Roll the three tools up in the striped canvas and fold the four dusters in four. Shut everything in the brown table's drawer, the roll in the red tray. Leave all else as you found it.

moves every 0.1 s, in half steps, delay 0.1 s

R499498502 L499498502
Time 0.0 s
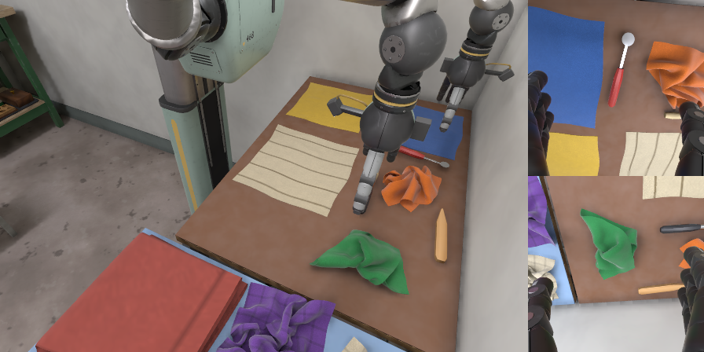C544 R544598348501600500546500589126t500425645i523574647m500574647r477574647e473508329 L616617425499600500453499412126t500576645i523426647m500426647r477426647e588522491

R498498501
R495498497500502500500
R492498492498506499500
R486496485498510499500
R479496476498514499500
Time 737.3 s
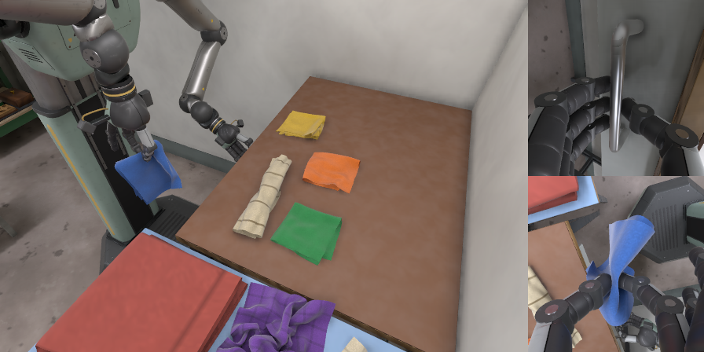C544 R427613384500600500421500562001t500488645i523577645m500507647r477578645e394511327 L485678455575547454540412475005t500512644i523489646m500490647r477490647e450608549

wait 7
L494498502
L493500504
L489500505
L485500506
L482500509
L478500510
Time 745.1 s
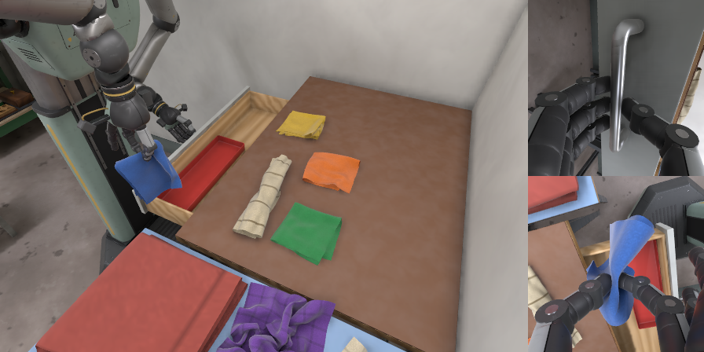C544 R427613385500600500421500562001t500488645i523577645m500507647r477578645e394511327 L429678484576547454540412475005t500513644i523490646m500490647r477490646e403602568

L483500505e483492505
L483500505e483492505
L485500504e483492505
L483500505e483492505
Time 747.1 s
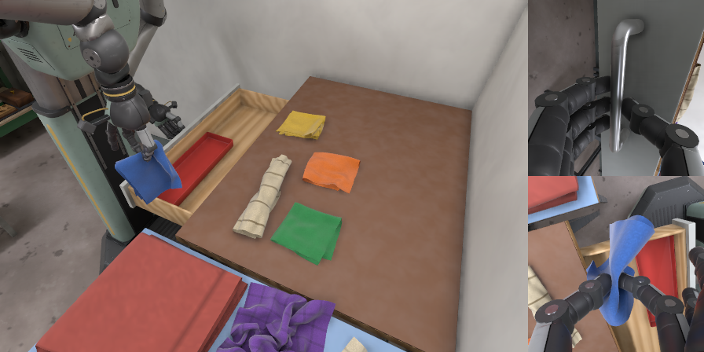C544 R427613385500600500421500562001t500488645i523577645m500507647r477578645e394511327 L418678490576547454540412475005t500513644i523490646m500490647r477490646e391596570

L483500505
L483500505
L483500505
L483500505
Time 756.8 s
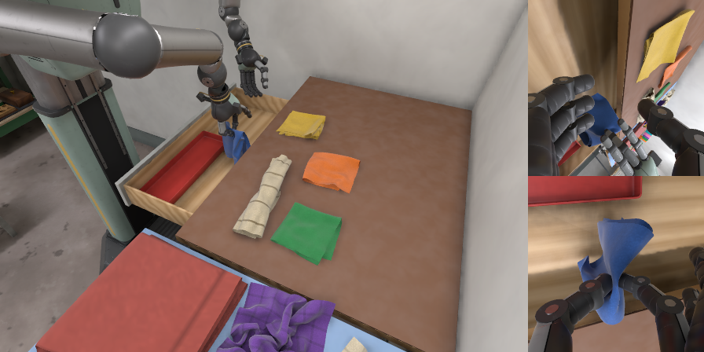C544 R470650456513596525544472585000t500489645i523577645m500507647r477578645e441550374 L492642506532562428558427463044t500532645i523470647m500470646r477470647e473523562

hold
hold
hold
hold
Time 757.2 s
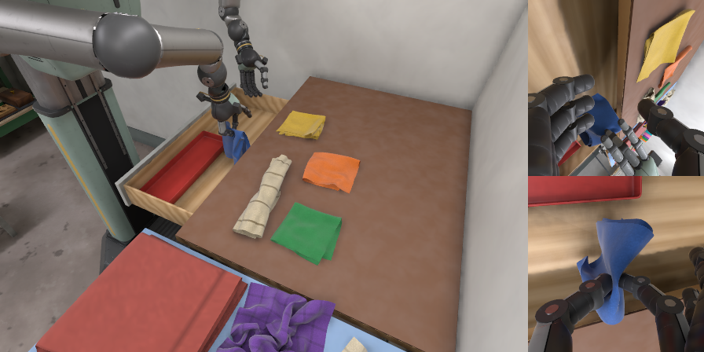C544 R470650456513596525544472585000t500489645i523577645m500507647r477578645e441550374 L492642506532562428558427463044t500532645i523470647m500470646r477470647e473523562

hold
hold
hold
R497508495
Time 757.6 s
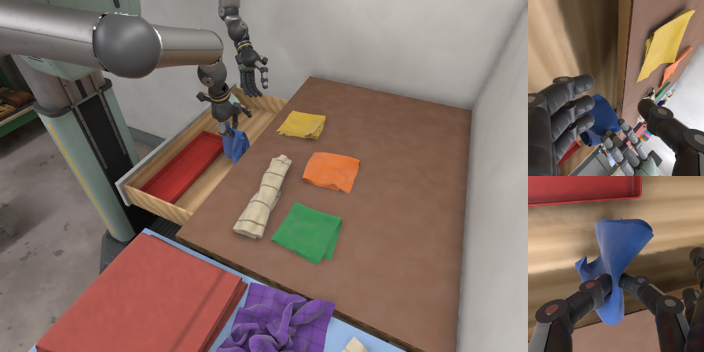C544 R470650456513596525544472585000t500489645i523577645m500507647r477578645e441550374 L492642506532562428558427463044t500532645i523470647m500470646r477470647e473523562

R496518491503500497500
R495526483507502496500
R494532477509502496500e485522465
R486530471509500496500
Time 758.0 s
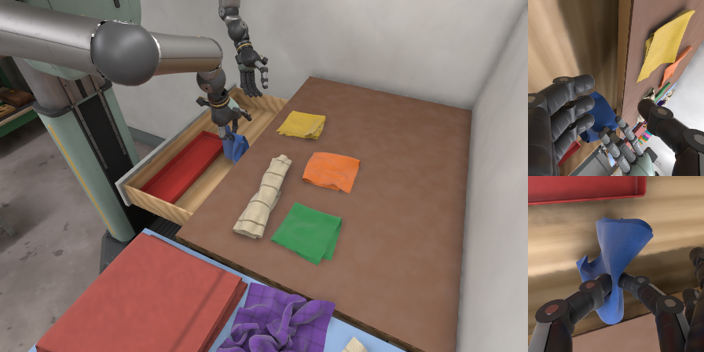C544 R470654455514595527544469584000t500489645i523577645m500507647r477578645e440553371 L492642506532562428558427463044t500532645i523470647m500470646r477470647e473523562

R483524467509500496500
R480520464507500496500
R480516462505500497500
R480516462505500497500
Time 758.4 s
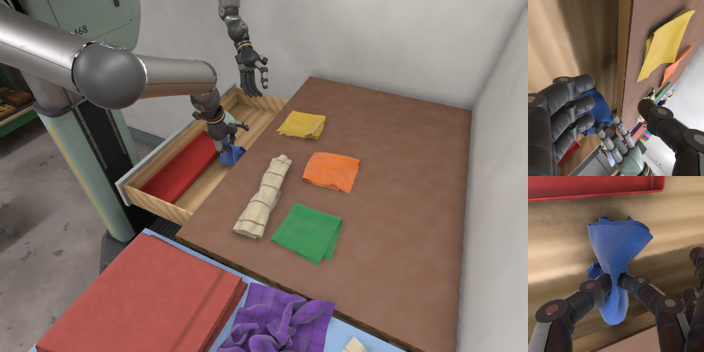C544 R468660448517593533543463582000t500489645i523577645m500507647r477578645e435557361 L492642506532562428558427463044t500532645i523470647m500470646r477470647e473523562

R478518462505500497500
R481520466505500497500e477510467
R481524466
R481526468504500499500
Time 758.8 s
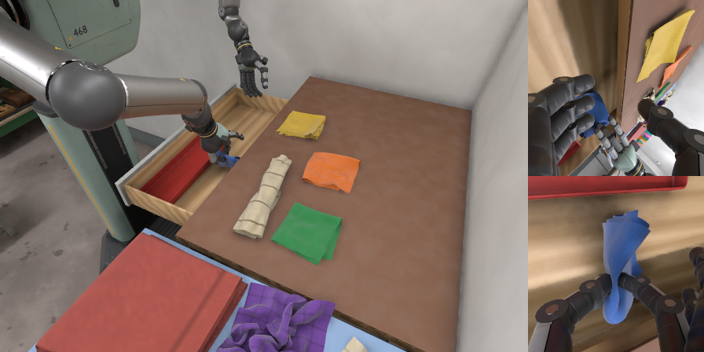C544 R464664440519591536542459581000t500489645i523577645m500507647r477578645e430560352 L492642506532562428558427463044t500532645i523470647m500470646r477470647e473523562

R481526468506500498500
R482526470
R482526470503500497500
R481526468503500497500
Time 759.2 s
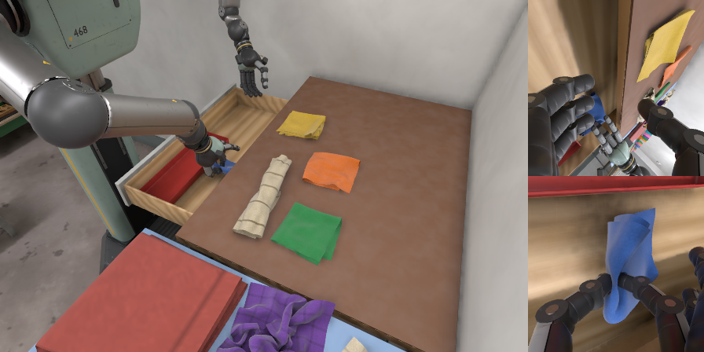C544 R460670433520590539542456580000t500489645i523577645m500507647r477578645e424564345 L492642506532562428558427463044t500532645i523470647m500470646r477470647e473523562

R479526468504500499500
R479524466505500497500
R479520466505500497500e454528466
R482514472505500497500e459526471
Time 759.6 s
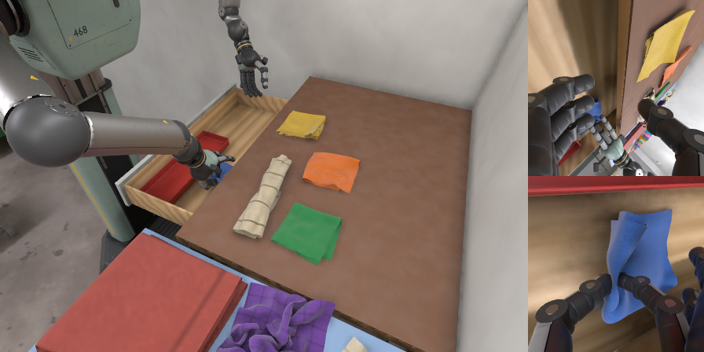C544 R457676426522588541541453578000t500489645i523577645m500507647r477578645e417567339 L492642506532562428558427463044t500532645i523470647m500470646r477470647e473523562

R487510481e473514482
R493504489502500499500e488504493
Re498500501
hold
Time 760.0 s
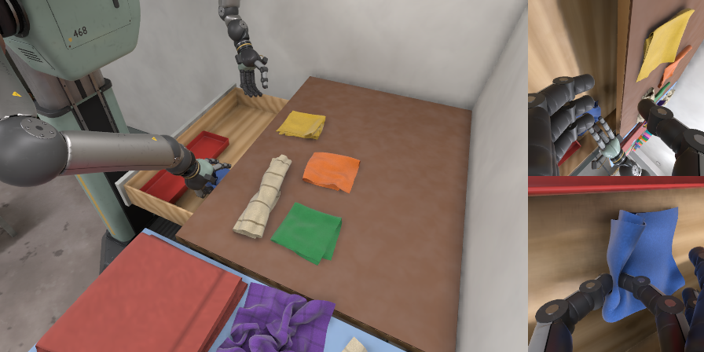C544 R454678421523587544540450577000t500489645i523577645m500507647r477578645e411571335 L492642505532562428558427463044t500532645i523470647m500470646r477470647e473523562

hold
R498500499
hold
Rt500512495i500503499m500480489r500503498
Rt500503498i500512494m500494495r500512493
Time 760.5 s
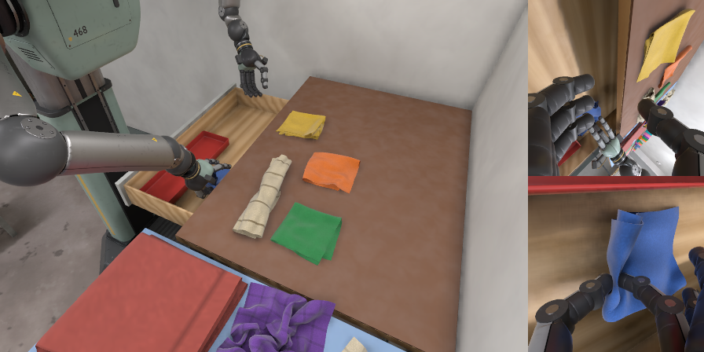C544 R454679421523587544540450577000t500489645i523577645m500507647r477578645e410571335 L492642506532562428558427463044t500532645i523470647m500470646r477470647e473523562

Rt500493500i500521487m500508499r500519489
Rt500489500m500513499r500515491
Rt500488500i500513491m500514500r500513491
Rt500492501i500508494m500509501
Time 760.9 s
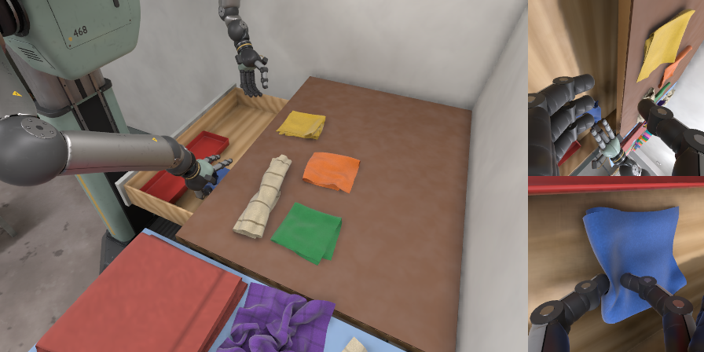C544 R454679421523587544540451577014t500483645i523596634m500515646r477596635e410571335 L492642506532562428558427463044t500532645i523470647m500470646r477470647e473523562

Rt500497500i500505496r500508493
Rr500504496
Rm500499500r500503497
Rm500499500r500503497
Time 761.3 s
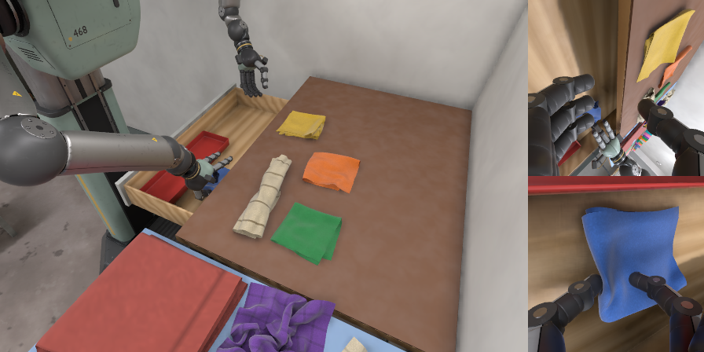C544 R454679421523587544540451577025t500478645i523602629m500521647r477600631e410571335 L492642506532562428558427463044t500532645i523470647m500470646r477470647e473523562

R498498499498500501500
R497498495494500502500
R494498493491500504500
R493500489489500507500
